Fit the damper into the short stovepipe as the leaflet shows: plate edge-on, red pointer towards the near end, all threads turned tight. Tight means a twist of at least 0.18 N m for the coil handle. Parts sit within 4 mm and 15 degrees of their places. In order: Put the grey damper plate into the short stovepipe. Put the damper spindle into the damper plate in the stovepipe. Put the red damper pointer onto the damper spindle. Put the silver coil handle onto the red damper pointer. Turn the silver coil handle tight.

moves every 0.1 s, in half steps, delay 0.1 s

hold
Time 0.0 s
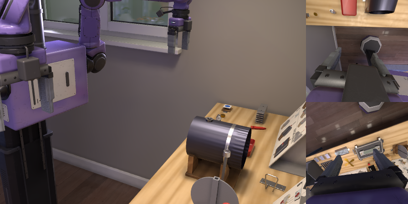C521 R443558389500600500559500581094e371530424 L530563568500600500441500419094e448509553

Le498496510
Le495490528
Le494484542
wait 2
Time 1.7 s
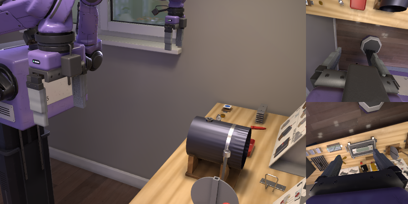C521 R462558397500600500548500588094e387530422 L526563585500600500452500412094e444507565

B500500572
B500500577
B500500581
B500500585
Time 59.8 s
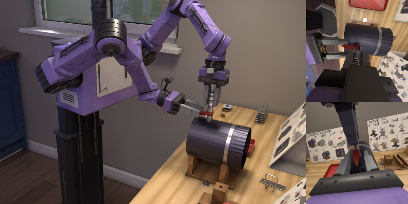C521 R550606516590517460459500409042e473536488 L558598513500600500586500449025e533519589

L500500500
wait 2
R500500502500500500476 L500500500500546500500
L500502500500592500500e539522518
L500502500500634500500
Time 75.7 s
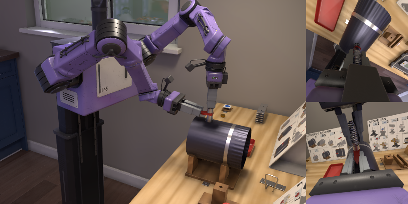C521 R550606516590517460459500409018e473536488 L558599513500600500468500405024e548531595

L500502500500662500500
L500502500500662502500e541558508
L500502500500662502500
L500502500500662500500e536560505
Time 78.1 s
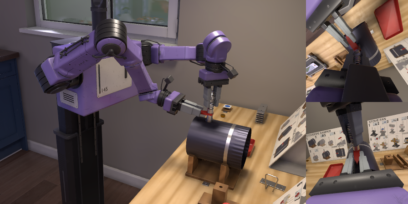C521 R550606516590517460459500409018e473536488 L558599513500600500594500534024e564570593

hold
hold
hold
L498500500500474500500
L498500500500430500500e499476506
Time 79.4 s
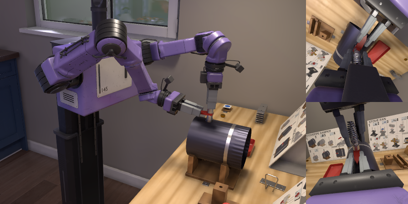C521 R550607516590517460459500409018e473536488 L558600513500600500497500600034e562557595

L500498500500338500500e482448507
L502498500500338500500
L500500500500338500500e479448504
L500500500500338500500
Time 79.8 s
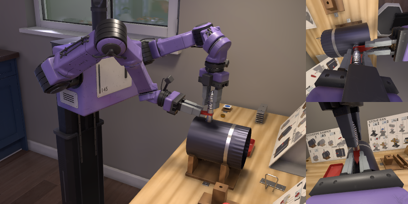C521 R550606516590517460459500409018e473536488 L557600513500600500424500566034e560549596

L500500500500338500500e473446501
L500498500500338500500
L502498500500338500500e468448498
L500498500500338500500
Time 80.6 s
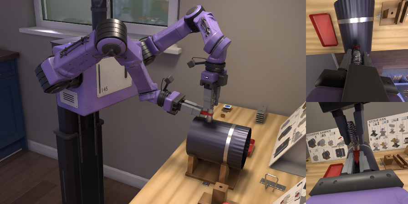C521 R550607516590517460459500409018e473536488 L557600513500600500450500413034e548531595

L502500500500338500500e448452482
L502500500500338498500
L502498500500338498500e443456479
L500498500500338498500
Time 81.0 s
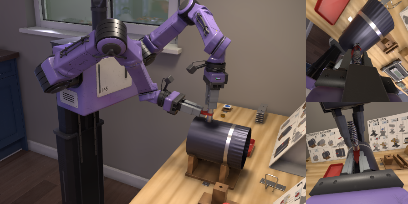C521 R550607516590517460459500409018e473536488 L557600513499600500521500402034e542525593

L500498500498362500500
L502498500498406500500
hold
L500500500500480500500
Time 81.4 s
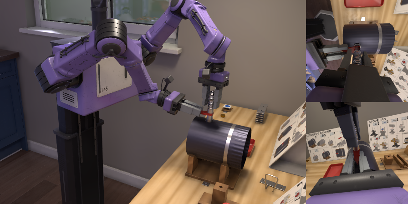C521 R550606516590517460459500409018e473536488 L558600513500600500581500442034e534519589

L500500500500494500466
hold
hold
hold
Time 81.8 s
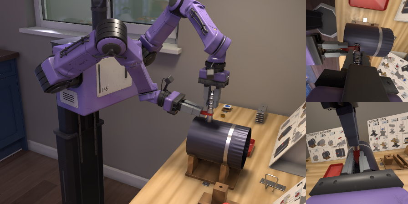C521 R550607516590517460459500409018e473536488 L558599513500600500586500449025e533519589

L500500500500526500500e515510507
L498500500500570500500
L500500500500614500500e551532522
L500500500500642500500
L500500500500654500500e564546527
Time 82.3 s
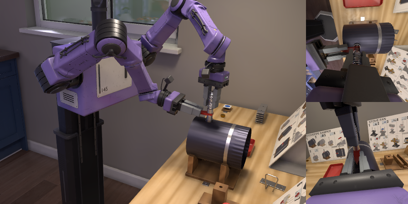C521 R550607516590517460459500409018e473536488 L558599513500600500571500429025e536520590

L500500500500658500500
L500500500500660500500e561552522
L500500500500662502500
L500500500500662502500e552556516
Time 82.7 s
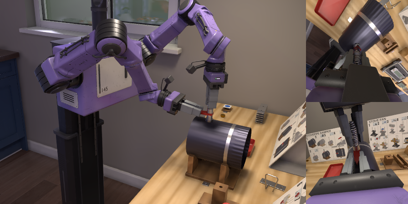C521 R551607516590517460459500409018e473536488 L558600513500600500499500400025e545527594

L500500500500662502500
L500500500500662500500e545558511
L500500500500662500500
L500500500500662500500e538558505
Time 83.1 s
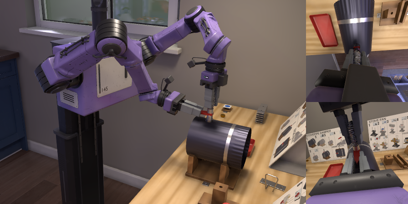C521 R551607516590517460459500409018e473536488 L558600513500600500419500441025e553537596

L500500500500662500500
L500500500500662500500e532560502
L500500500500662500500
L500500500500662500500
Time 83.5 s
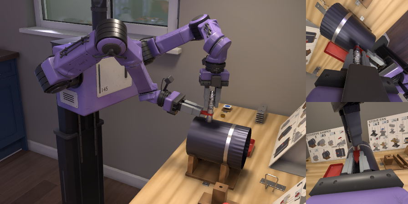C521 R550607516590517460459500409018e473536488 L558600513500600500400500510025e557543596

L500500500500662500500e523558498
L498500500500664500500
L498500500500664500500e520560494
L500500500500662500500
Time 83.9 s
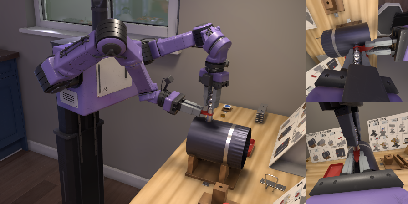C521 R550607516590517460459500409018e473536488 L558600513500600500449500586025e561553596

L500502500500662500500e515558495
L500502500500662500500
L500502500500662500500e510560488
L498502500500662500500
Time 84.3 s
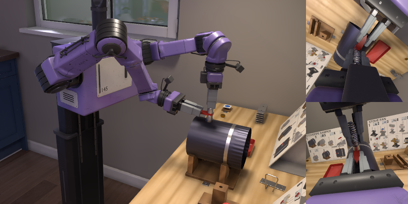C521 R550606516590517460459500409018e473536488 L558600513500600500519500598025e563559595

L498502500500662500500e505560483
L498502500500638500500
L500502500500594500500
hold
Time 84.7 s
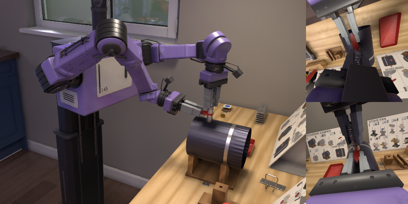C521 R550607516590517460459500409018e473536488 L558600513500600500584500554025e564568593

hold
hold
hold
hold
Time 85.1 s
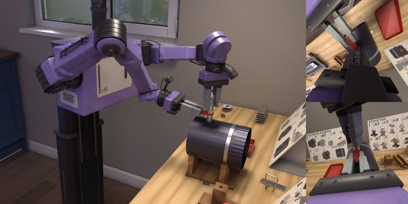C521 R550606516590517460459500409018e473536488 L558600513500600500594500534025e564570593

R500500500500500500491 L500502500500500500510
R500500500500500500491 L500502500500500500509
R500500500500500500491
R502500498500500500492
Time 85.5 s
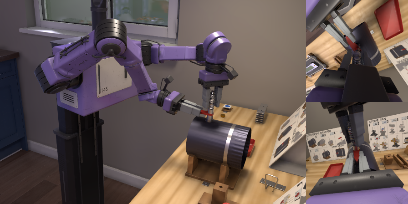C521 R550606516590517460459500409017e473536488 L558600513500600500594500534034e564570593

R505500497500500500492 L500500498500476500500
R505500497500500500492 L500500498500432500500e499476506
L500500498500388500500
R505500497 L500500500500358500500e496452511
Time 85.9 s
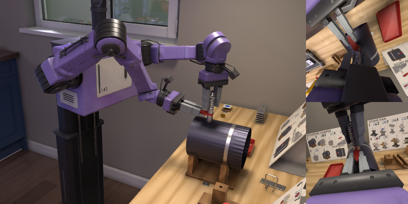C521 R550606516590517460459500409017e473536488 L557600513500600500583500555034e564567593

L502500500500344500500
L502500500500340500500e492446511
L502500498500338502500
L502500498500338500500e488448510
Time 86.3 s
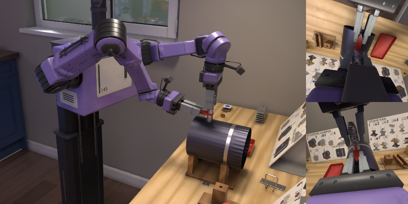C521 R550606516590517460459500409017e473536488 L557600513500600500528500596034e563561595

L502500498500338500500
L502500498500338500500e484448507
L502500498500338500500
L502500500500338500500e480448506
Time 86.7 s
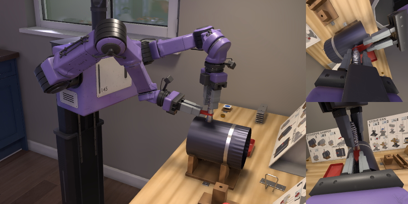C521 R550606516590517460459500409017e473536488 L557600513500600500448500586034e561553596

L502500500500336500500
L502500500500336500500e475448503
L502500498500338500500
L502500498500338500500e472448499
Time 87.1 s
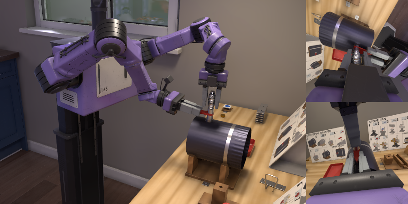C521 R550606516590517460459500409017e473536488 L557600513500600500402500519034e558545597

L502500498500338500500
L502500498500338500500e466448496
L502500500500338500500
L502498500500338500500e459448492
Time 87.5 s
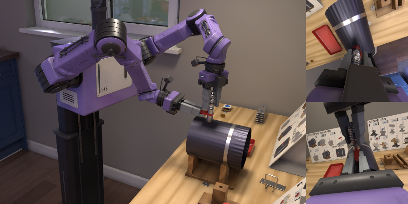C521 R550606516590517460459500409017e473536488 L557600513500600500419500441034e553537596

L502498500500338500500
L502500498500338500500e452448487
L502500498500338500500
L502500498500336500500e445452481
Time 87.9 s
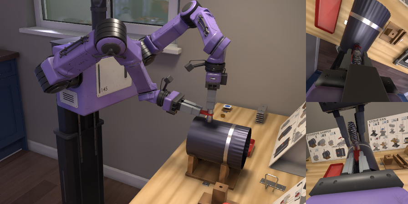C521 R550606516590517460459500409017e473536488 L557600513500600500500500400034e545527593

L502500498500336500500
L502500498500338500500e439458476
L502500498500362498500
L502500498500406498500
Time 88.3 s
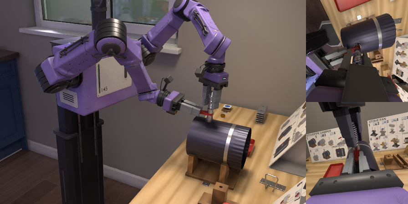C521 R550606516590517460459500409017e473536488 L557600513499600500566501425034e538522591

L502500500
hold
L504500501500494500466
hold
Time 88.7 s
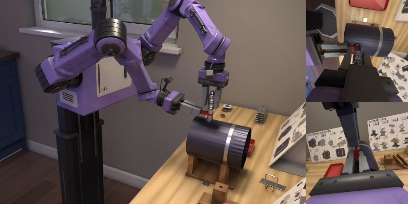C521 R550606516590517460459500409017e473536488 L557600513500600500586500449032e533519588

hold
hold
L498500500498526500500
L498500500498570500500e533518519
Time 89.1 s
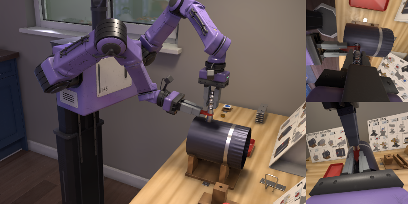C521 R550607516590517460459500409017e473536488 L558600513500600501586500449025e533519588

L498500500500614500500
L500502500500644500500e561540530
L500502500500658502500
L500502500500662502500e564552527
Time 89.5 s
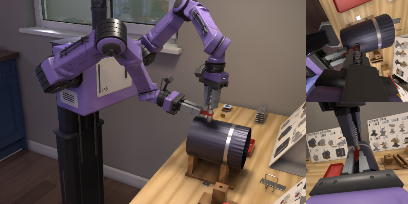C521 R550607516590517460459500409017e473536488 L558600513501600500540500408025e540523592

L498502500500664502500
L498502500500664502500e557556521
L498502500500664502500
L498502500500664502500e548558513
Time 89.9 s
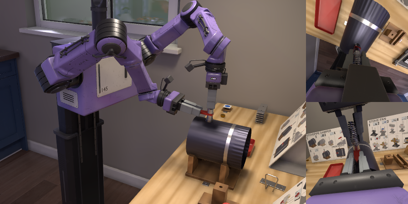C521 R550607516590517460459500409017e473536488 L558600513501600500469500405025e547529594

L498502500502664500500
L498502500502664500500e541560508
L498502500502664500500
L498502500502664500500e536562503
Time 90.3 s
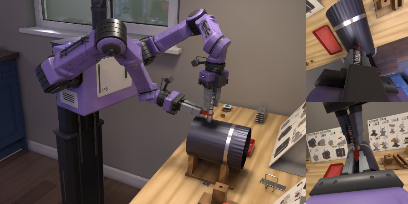C521 R550607516590517460459500409017e473536488 L558600513500600500409500458025e553537596

L500502500500664500500
L500502500500664500500
L500502500500666500500e527558499
L498502500500666500500
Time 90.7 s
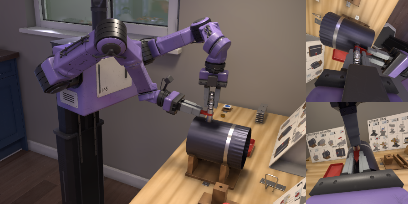C521 R550607516590517460459500409017e473536488 L558600513500600500408500539025e558545597

L498502500500666500500e522560492
L498502500500664500500
L498502500500664500500e518562493
L498502500500664500500
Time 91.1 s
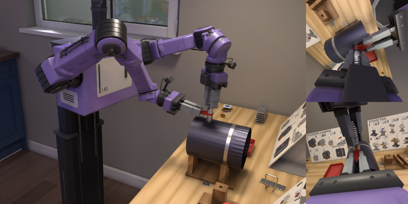C521 R550607516590517460459500409017e473536488 L558600513500600500477500597025e562555596

L498502500500664500500e514562492
L498502500500664500500
L498502500500666502500e509562487
L498502500500666500500
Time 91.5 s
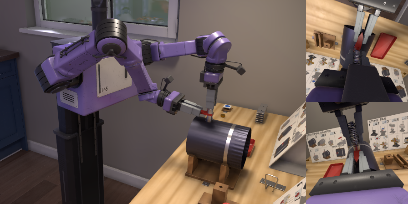C521 R550607516590517460459500409017e473536488 L558600513500600500556500583025e563563594

L500502500500642502500
L500502502500596500500e503540494
hold
hold
